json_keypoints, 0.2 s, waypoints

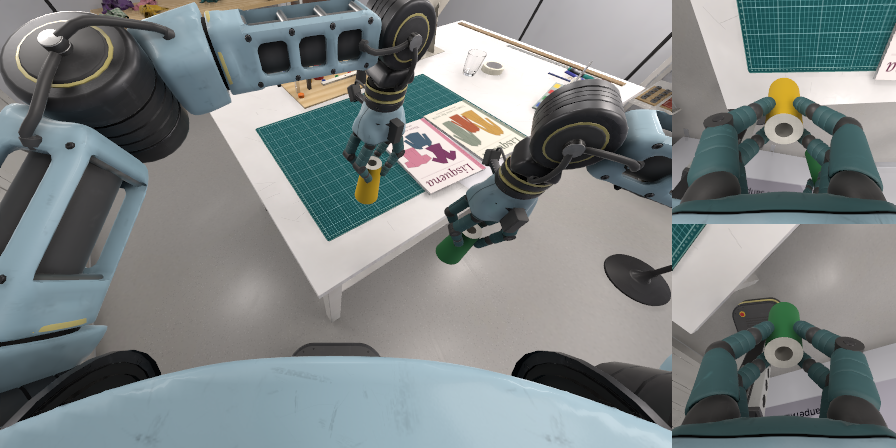R 334 -248 196, 0 0 -100, -9 -100 0, 19, tips 18 -17 130, 19 17 130, -19 17 130, -19 -18 130. L 463 -74 237, 0 1 -100, 49 -87 0, 17, tips 19 17 130, 19 -16 130, -19 -19 130, -19 17 131. Base. Head 0 57. Camera 123 -4 558, 54 0 -84, 0 -100 0
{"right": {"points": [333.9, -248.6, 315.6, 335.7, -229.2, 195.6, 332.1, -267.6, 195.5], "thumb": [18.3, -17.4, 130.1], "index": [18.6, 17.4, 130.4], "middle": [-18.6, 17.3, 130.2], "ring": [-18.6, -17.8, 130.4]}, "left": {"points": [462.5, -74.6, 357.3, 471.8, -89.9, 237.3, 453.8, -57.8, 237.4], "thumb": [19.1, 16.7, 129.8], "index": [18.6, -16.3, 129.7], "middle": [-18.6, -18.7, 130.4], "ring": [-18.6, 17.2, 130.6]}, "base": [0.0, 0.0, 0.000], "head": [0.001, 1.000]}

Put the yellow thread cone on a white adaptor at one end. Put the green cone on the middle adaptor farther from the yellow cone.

{"right": {"points": [333.6, -248.0, 316.0, 334.8, -235.9, 196.0, 332.6, -259.6, 196.0], "thumb": [18.3, -10.4, 128.1], "index": [18.6, 4.4, 125.4], "middle": [-17.6, 3.3, 125.2], "ring": [-18.6, -1.8, 123.4]}, "left": {"points": [462.3, -74.2, 357.7, 468.0, -83.1, 237.7, 457.1, -63.7, 237.8], "thumb": [18.6, 9.7, 127.3], "index": [18.6, -4.7, 125.6], "middle": [-18.6, -4.7, 125.4], "ring": [-18.6, 3.5, 125.4]}, "base": [0.3, -29.4, 0.056]}
